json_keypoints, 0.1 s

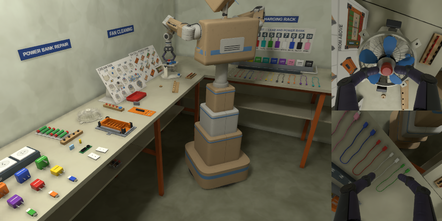R 310 -280 1047, 0 0 -100, 1 100 0, 52, tips 0 -35 146, 0 34 147. L 512 287 1001, 1 -1 -100, -44 -90 0, 30, tips 0 24 130, 0 -23 130. Base. Camera -1593 913 1587, 86 -23 -46, -28 -96 -4
{"right": {"points": [310.5, -279.5, 1167.1, 310.0, -315.9, 1047.2, 310.7, -243.7, 1047.0], "thumb": [0.0, -34.7, 146.3], "index": [0.0, 34.1, 146.8]}, "left": {"points": [511.0, 288.3, 1121.2, 500.8, 265.0, 1001.3, 522.7, 309.8, 1001.1], "thumb": [0.0, 23.5, 129.8], "index": [0.0, -22.9, 130.3]}, "base": [0.0, 0.0, 0.000]}

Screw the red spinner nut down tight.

{"right": {"points": [310.5, -279.5, 1167.2, 309.9, -315.8, 1047.2, 310.6, -243.6, 1047.1], "thumb": [0.0, -34.5, 146.3], "index": [0.0, 34.3, 147.0]}, "left": {"points": [510.9, 287.9, 1121.5, 501.8, 264.0, 1001.6, 521.6, 310.2, 1001.5], "thumb": [0.0, 23.8, 129.9], "index": [0.0, -22.6, 130.1]}}
